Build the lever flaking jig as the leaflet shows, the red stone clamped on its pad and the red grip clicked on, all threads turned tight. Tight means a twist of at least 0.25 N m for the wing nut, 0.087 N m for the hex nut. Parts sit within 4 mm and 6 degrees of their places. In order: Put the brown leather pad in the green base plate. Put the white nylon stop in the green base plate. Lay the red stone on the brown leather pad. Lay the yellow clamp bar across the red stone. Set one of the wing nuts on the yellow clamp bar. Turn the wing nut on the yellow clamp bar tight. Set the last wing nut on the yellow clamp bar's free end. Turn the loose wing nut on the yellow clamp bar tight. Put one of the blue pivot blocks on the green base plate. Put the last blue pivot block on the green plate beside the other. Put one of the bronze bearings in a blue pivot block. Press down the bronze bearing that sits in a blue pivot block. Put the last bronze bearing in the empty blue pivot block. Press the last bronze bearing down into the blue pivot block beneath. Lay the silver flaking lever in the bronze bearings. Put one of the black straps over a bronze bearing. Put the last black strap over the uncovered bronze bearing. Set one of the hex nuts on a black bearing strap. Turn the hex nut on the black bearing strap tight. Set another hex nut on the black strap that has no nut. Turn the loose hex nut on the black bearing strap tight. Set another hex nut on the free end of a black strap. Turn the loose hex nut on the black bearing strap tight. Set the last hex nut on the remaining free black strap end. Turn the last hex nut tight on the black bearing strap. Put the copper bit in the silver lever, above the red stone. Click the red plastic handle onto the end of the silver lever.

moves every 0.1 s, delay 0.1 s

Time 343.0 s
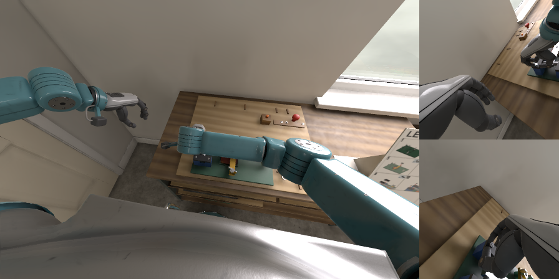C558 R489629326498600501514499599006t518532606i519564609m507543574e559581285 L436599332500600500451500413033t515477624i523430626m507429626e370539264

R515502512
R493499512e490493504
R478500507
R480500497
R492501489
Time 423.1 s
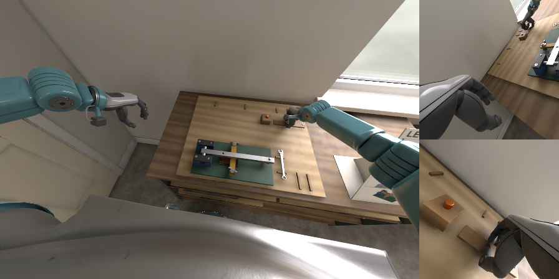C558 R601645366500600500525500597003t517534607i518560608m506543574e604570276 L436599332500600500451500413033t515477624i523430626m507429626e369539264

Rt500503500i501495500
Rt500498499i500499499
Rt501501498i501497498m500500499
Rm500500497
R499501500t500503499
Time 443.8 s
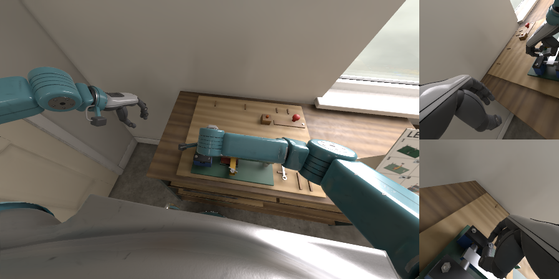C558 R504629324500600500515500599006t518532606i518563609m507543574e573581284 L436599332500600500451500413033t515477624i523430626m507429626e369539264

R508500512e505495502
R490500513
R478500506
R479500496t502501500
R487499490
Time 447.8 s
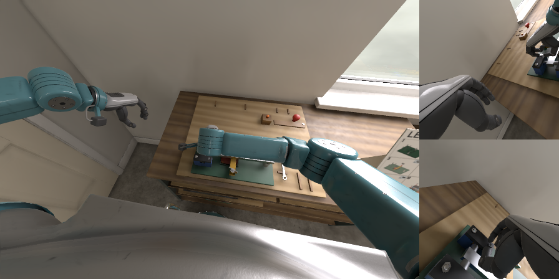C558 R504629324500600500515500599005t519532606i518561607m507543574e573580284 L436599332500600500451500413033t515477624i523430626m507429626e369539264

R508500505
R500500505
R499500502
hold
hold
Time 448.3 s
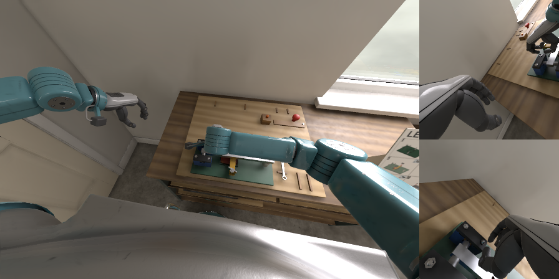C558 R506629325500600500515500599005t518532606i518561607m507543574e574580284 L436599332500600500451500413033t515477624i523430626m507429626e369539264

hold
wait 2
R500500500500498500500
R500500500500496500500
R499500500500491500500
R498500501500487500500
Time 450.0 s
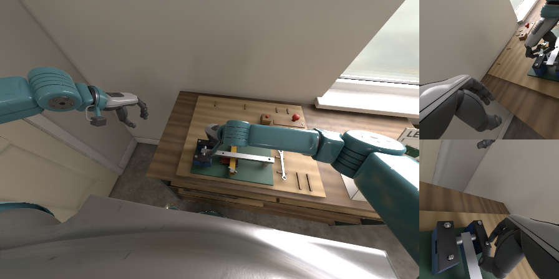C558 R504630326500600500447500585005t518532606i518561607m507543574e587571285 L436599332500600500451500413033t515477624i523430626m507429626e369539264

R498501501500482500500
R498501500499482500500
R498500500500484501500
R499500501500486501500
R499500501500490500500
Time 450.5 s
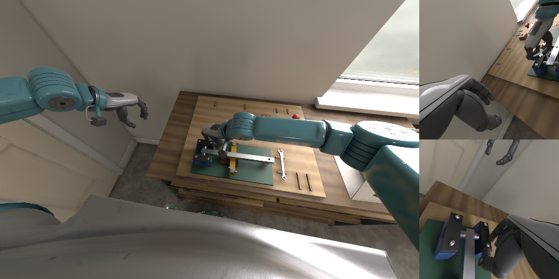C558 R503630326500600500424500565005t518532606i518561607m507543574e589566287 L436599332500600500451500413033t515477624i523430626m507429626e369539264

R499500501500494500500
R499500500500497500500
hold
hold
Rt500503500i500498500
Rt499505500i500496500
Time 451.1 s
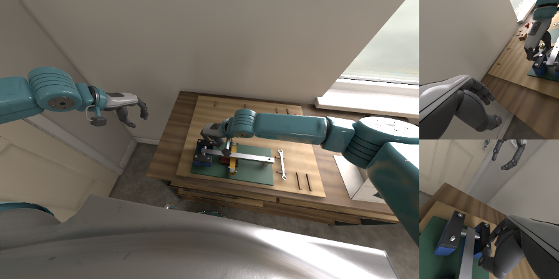C558 R503630327500600500421500561004t518533606i518561607m507543574e588565287 L436599332500600500451500413033t515477624i523430626m507429626e369539264

Ri500495500
Rt500503500i501495500
Rt500497500i500495500
Rt501501498i501497498
Rm500500499
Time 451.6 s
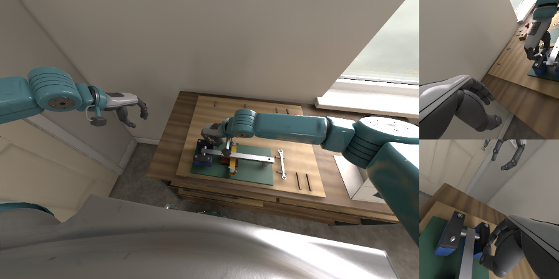C558 R503630327500600500421500561000t517535606i519556608m507543574e588565287 L436599332500600500451500413033t515477624i523430626m507429626e369539264

R501501499t501503498i501497498m500500498
Rt500503499
R500501499500501500500t500504499i500495499m500500498
Ri500495498m500500498
R500501499499501500500t501505498i501494497
R501501499499502500500t501506497
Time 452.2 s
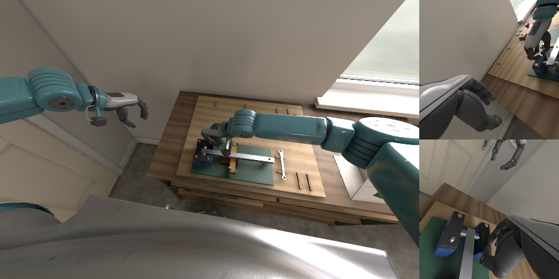C558 R503630327500600501421500561000t517535606i519556608m507543571e588565287 L436599332500600500451500413033t515477624i523430626m507429626e369539264

Ri501493496m500500499
R500501499500501500500t501507497
R500501499500501500500
Rt501508496i502491495m500500499
R501501499500501500500
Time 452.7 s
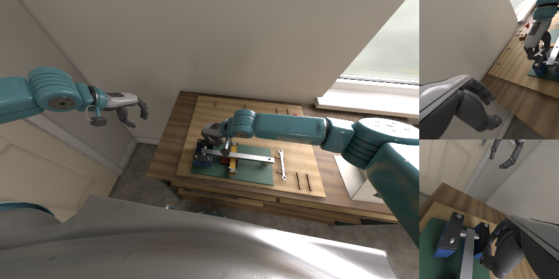C558 R503630327500600500423500563000t517536606i519556608m507543570e588566287 L436599332500600500451500413033t515477624i523430626m507429626e369539264

Rt502509495
R500501499500502500500t501510495i501490494
hold
Rt502511494i503489493m500501499
R500501500500501500500
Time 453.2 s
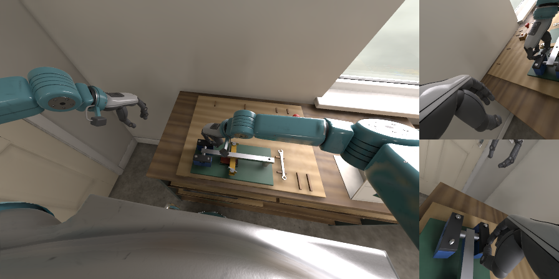C558 R503630327500600500424500565000t517536606i518556608m507543569e588566287 L436599332500600500451500413033t515477624i523430626m507429626e369539264

hold
R501501500500502500500t502512493i503487492
R501501499500503500500
R501501499500503500500t502514492m500500499
R501501500500503500500i503486491
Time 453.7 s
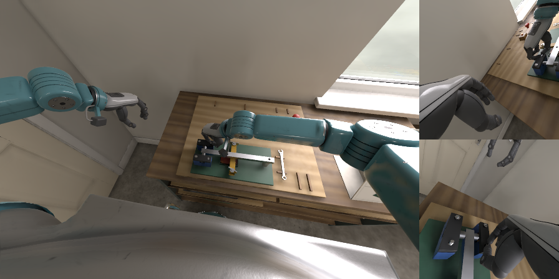C558 R503630327500600500426500567000t517536606i519556608m507544568e588567287 L436599332500600500451500413033t515477624i523430626m507429626e369539264

hold
R500501500500502500500t503515491i503485490
R500501500500503500500e499499501
hold
R500501499500502500500t503517490i503484489m500500499
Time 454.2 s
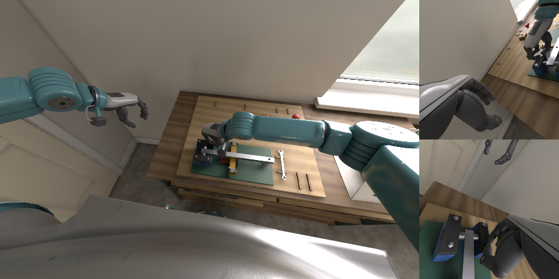C558 R503630327500600500429500571000t517536606i519556608m507544567e588567287 L436599332500600500451500413033t515477624i523430626m507429626e369539264

R500501499500505500500
R501501499500507500500t503518489i503483488
R501501500500509500500
R501501500500510500500
R501501499500509500500t504519488i504481487m500500499
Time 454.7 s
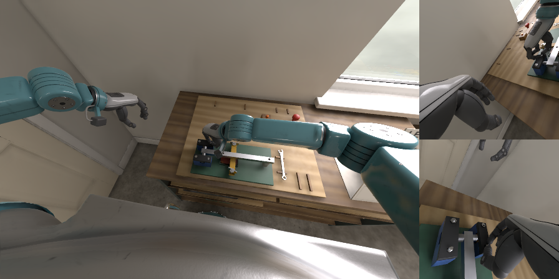C558 R503630327500600500437500578000t516536606i519556608m507544567e587569286 L436599332500600500451500413033t515477624i523430626m507429626e369539264

R501501500500506500500
R501501500500505500500t504520487i504481486
R501501500500505499500
R501501500500505499500t505521486i505480485m500500499
R501501500500505500500
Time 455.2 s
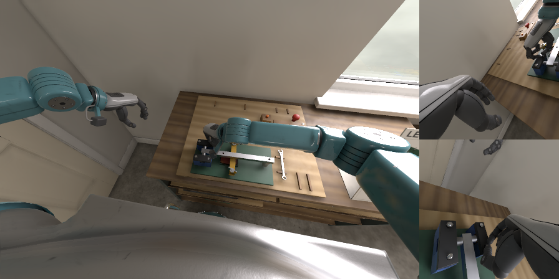C558 R503630327500600500445500584000t516536606i519556608m507544566e586571286 L436599332500600500451500413033t515477624i523430626m507429626e369539264

R501501499500504500500t505522485i505479484
R501501499500504500500
R500500500500500500500t505523484i505478483
R500500500500498500500
Rt505524483i505478482m500501499
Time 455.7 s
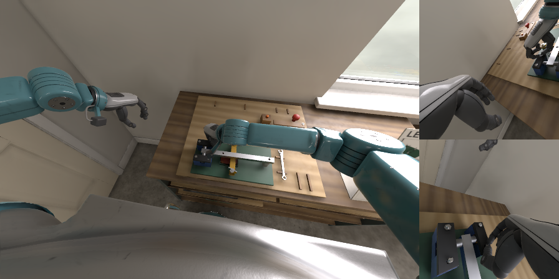C558 R503630327500600500449500586000t517536606i519556608m507544565e585572285 L436599332500600500451500413033t515477624i523430626m507429626e369539264

hold
Rt505525482i505477481
R500500500500501500500t505523483i505478482m500500499
R501501500500505500500i505478483
R501501499500509500500t506525481i506476480
R501502499500512500500t506526480i506475479
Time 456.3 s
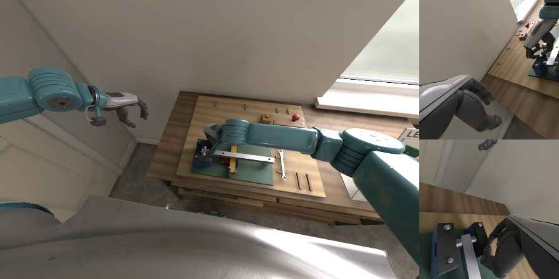C558 R503630327500600500454500589000t517536606i519556608m507545563e585573285 L436599332500600500451500413033t515477624i523430626m507429626e369539264

R501502499500512500500
R501502499500508500500
hold
hold
R501502500500504500500
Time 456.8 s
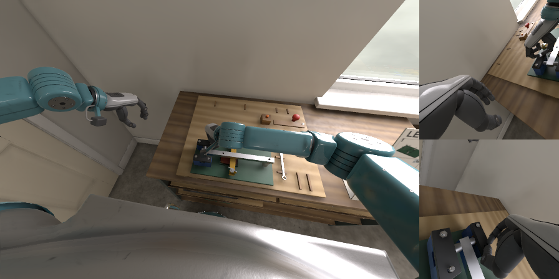C558 R503630327500600500464500593000t517536607i519556608m507545563e583575285 L436599332500600500451500413033t515477624i523430626m507429626e369539264

R501502499500507500500
R501502499500508499500
R501502499500507499500
R501502499500505500500
hold
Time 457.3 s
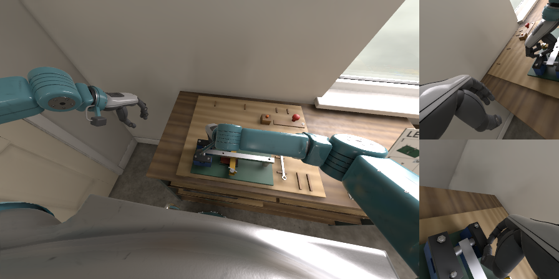C558 R503630326500600500475500597000t516536607i519556608m507545563e581576284 L436599332500600500451500413033t515477624i523430626m507429626e369539264

hold
R501501500t505521486i505480485
Rt502508496i502492496
R501500500t500499500i500501500
Rt500498500
Rt499497500i499502500
Rt499497500i499503500
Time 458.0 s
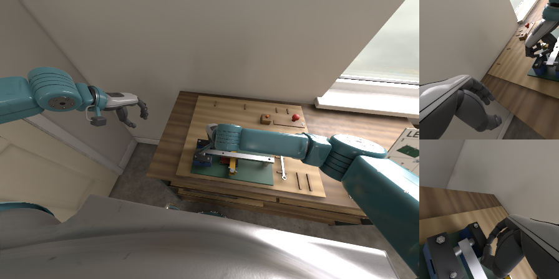C558 R503630326500600500475500597001t517535606i519557608m507545563e581576284 L436599332500600500451500413033t515477624i523430626m507429626e369539264

Rt500496500i500504500
Rt501498500i500504500m500499504
Rm500500506
Ri499501499m500500506
Rm499500506
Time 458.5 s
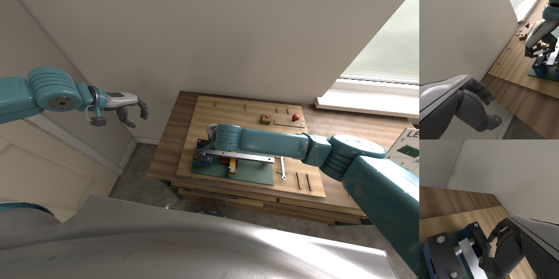C558 R503630326500600500475500597006t517532606i519562608m507544568e581576284 L436599332500600500451500413033t515477624i523430626m507429626e369539264

R500498500m499499505
R500494500m500500502
R502487500m500500502
R505481499e506488505
R506481499
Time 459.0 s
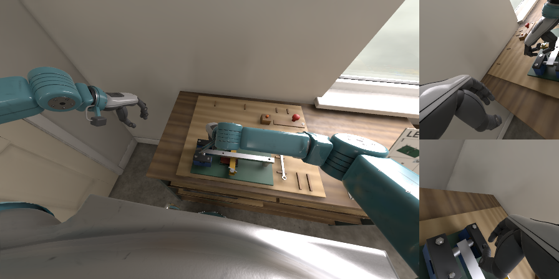C558 R503627326500600500475500597006t517532606i518562608m506544573e581575285 L436599332500600500451500413033t515477624i523430626m507429626e369539264

R505485499
R503491499
R502496500
hold
hold
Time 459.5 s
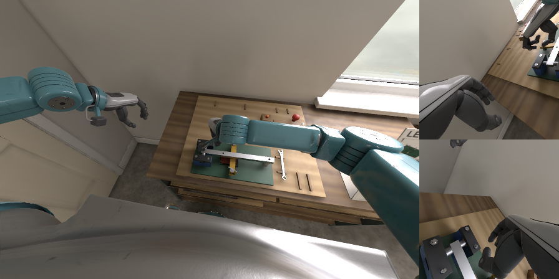C558 R506621326500600500475500597006t517532606i518562608m506544574e584572286 L436599332500600500451500413033t515477624i523430626m507429626e369539264

R506500502
R514500505500501500500t501503499i501498499
R528500509500503500500t500501500i500499500
R540501512500505500500t500503499i500497499
R549501515500506500500t501505498i501495498m500500497e534491486
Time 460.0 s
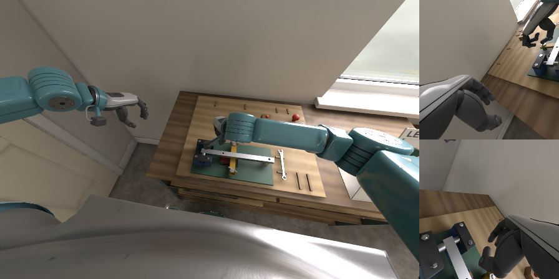C558 R514621329500600500478500598004t517533606i518561607m506544574e592571283 L436599332500600500451500413033t515477624i523430626m507429626e369539264

R553501517499506500500t500499500i500500501m500500501
R554501517499506500500t500498501m500500501
R555501517500506500500
R555501517500506500500
R555501517500506499500e524488483
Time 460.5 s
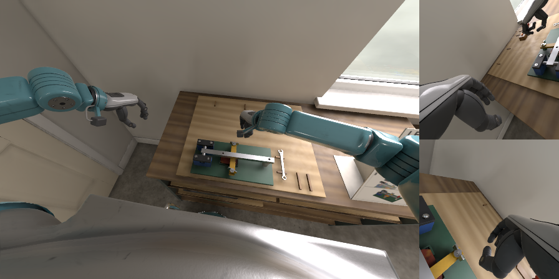C558 R542621338500600500489500599004t518533606i518561608m506544574e609566273 L436599332500600500451500413033t515477624i523430626m507429626e369539264

R554501517500506499500e521488484
R554501517500506500500e519489485
R555501517500506500500
R555500517500506500500
R554500517500506500500
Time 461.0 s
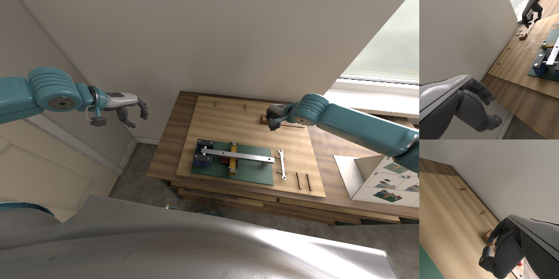C558 R571621346500600499500501600004t518533606i518561608m506544574e618560266 L436599332500600500451500413033t515477624i523430626m507429626e369539264

R554501517500506500500
R555501517501506499500
R555501517501506499500e503493498
R554501516500506500500
R554500517500506500500
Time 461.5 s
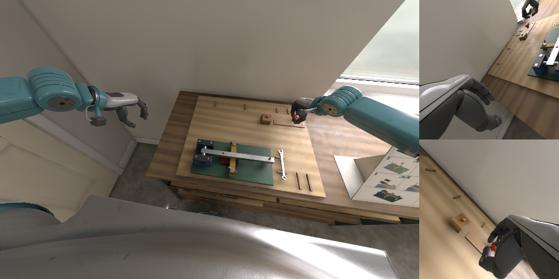C558 R600622356500600500511500599004t518533606i518561608m506544574e620558264 L436599332500600500451500413033t515477624i523430626m507429626e369539264

R553503516500506500500
R549506515500506499500
R536515511500504499500
R521524507501502499500
R509525503
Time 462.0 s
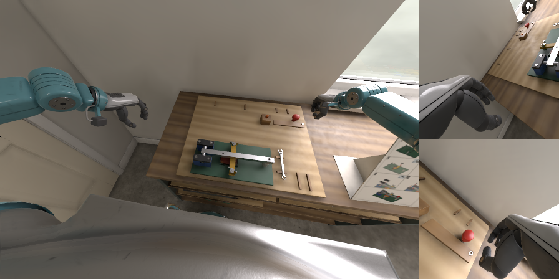C558 R623626363500600499519501598004t518533606i518561608m506544574e615561270 L436599332500600500451500413033t515477624i523430626m507429626e369539264

R503518501
R500510500500501500500
hold
hold
hold
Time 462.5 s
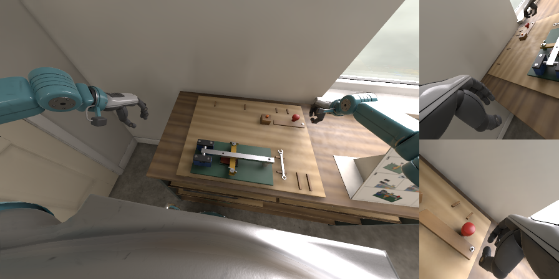C558 R624633363500600500521500598004t518533606i518561608m506544574e612563271 L436599332500600500451500413033t515477624i523430626m507429626e369539264

hold
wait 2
R499503500500501500500
R498506500500503500500
R495512500500506500500
R493516500500509500500
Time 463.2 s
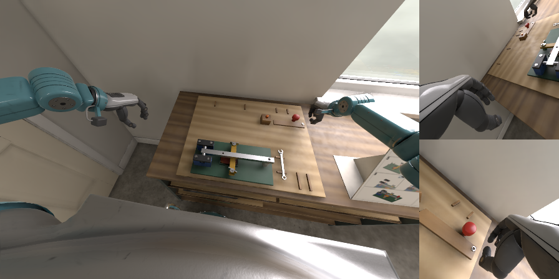C558 R624636363500600500525500597004t518533606i518561608m506544574e611564272 L436599332500600500451500413033t515477624i523430626m507429626e369539264

R492519500500509500500
R495518500500507500500
R497515500
R499511500
R499506500
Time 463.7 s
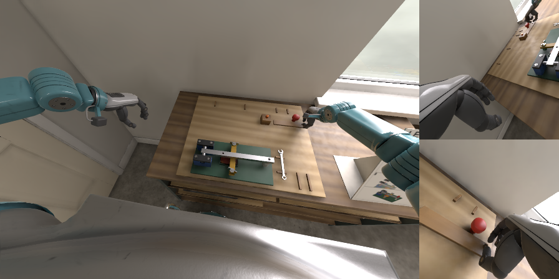C558 R621643363500600500535501594004t518533606i518561608m506544574e608568273 L436599332500600500451500413033t515477624i523430626m507429626e369539264

R500502500
hold
R500500500500501500500
hold
hold
hold
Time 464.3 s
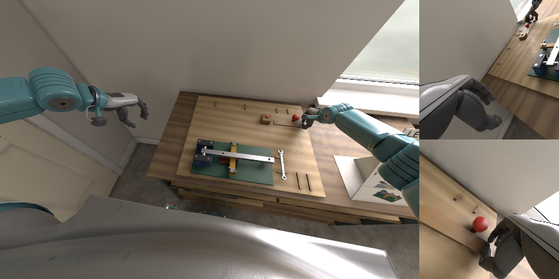C558 R621644363500600500535500594004t518533606i518561608m506544574e607569274 L436599332500600500451500413033t515477624i523430626m507429626e369539264

R501501500
R501504501
R500506501
hold
R500500500
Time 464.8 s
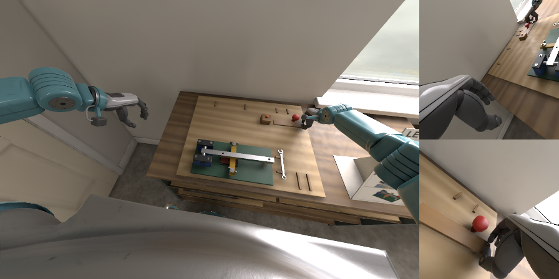C557 R622645364500600500535500594004t518533606i518560607m506544574e605569275 L436599332500600500451500413033t515477624i523430626m507429626e369539265

R499500500
Ri499501500
Ri499501500
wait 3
Rt500505500i500495500
hold
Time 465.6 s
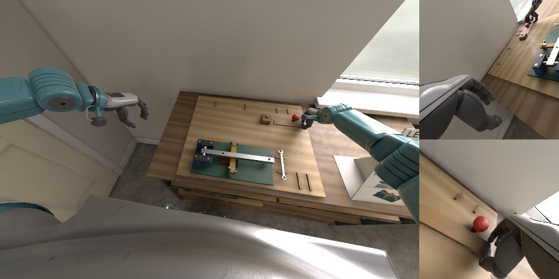C558 R621645364500600500535500594003t518534606i518561608m506544574e606569275 L436599332500600500451500413033t515477624i523430626m507429626e369539264

Ri501495500
Rt500498500i500499500
R500501499t500499499i500498499
Rt501501498i501497498m500500497
Rt501503498i501496498
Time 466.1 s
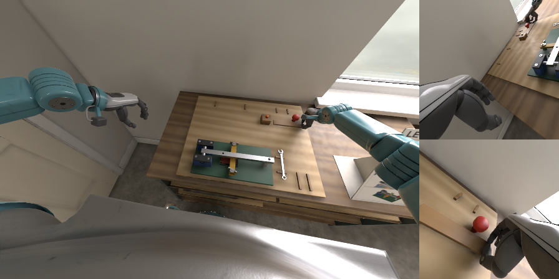C558 R621645364500600500535500594000t518535606i519557608m506544573e606569274 L436599332500600500451500413033t515477624i523430626m507429626e369539264

R500501500m500500497
Rt500503499m500500497
R500502500t500504499i500496499m500500497
Ri500496498m500500497
Rt500505498i501495498m500500497
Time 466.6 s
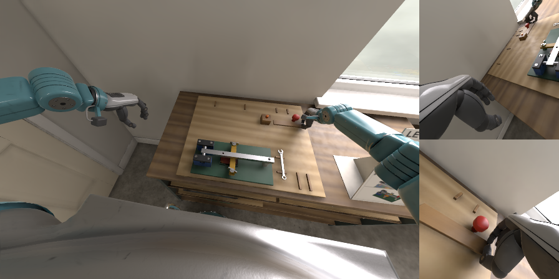C557 R621645364500600500535500594000t518536606i519557608m506544568e606569275 L436599332500600500451500413033t515477624i523430626m507429626e369539265

R500502500t500506497m500500497
hold
Ri501494497m500500497
R500500500
hold
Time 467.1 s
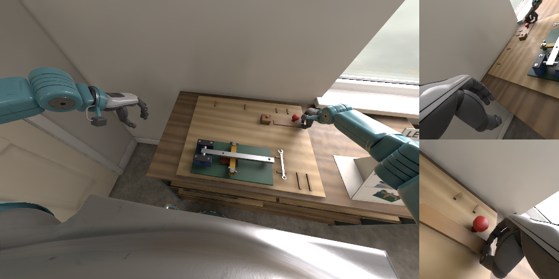C557 R621645364500600500535500594000t518536606i519557608m506544564e606569275 L436599332500600500451500413033t515477624i523430626m507429626e369539264

Rm500501499
R500499500
R500497500
R500493500
R500487500
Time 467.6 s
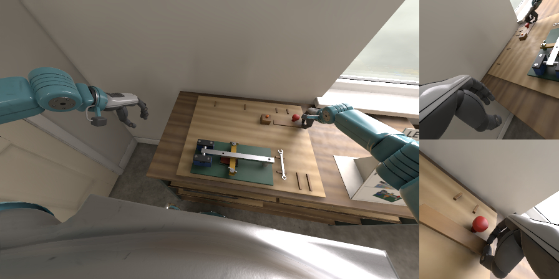C558 R621644363500600500535501594000t518536606i519557608m506545563e607569274 L436599332500600500451500413033t515477624i523430626m507429626e369539264

R500476500
R499466500
R495456498500499500500
R487454494500498500500
R472468487500497500500
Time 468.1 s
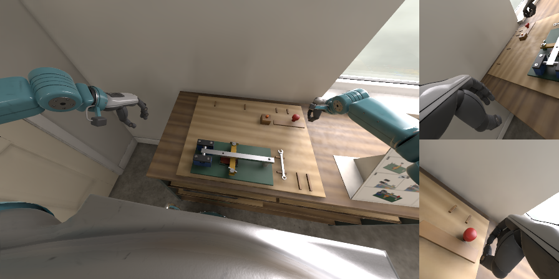C558 R620628363500600500534500594000t518536606i519557608m506545563e614563270 L436599332500600500451500413033t515477624i523430626m507429626e369539264

R457486480500495500500e514493485
R449497477500494500500e510497488
R448500477500494501500
R447501477499494501500
R448500477499494500500
